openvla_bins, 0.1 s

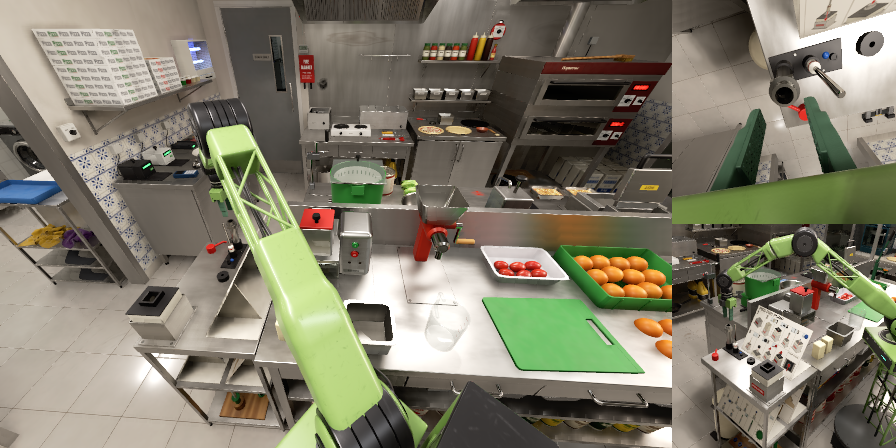R -494 -52 1155, 0 80 60, -6 59 -80, 44. Camera 871, 0 -80 -60

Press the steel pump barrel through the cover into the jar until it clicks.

128 128 128 128 128 128 108
